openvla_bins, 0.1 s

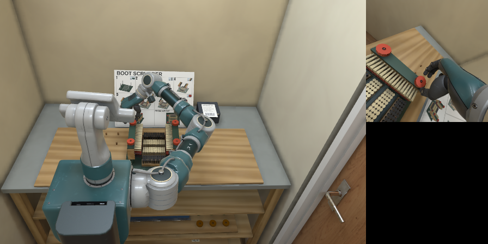R -247 -11 1291, -7 76 64, -97 10 -23, 35, tips 15 23 124, 24 72 125, 6 72 125, -10 40 66, -22 39 59. Base. Camera 996, 7 -76 -64

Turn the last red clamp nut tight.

130 129 127 128 128 128 67 128 128 128 128 125 128 128 125 128 128 128 128 128 128 128 128 128 128
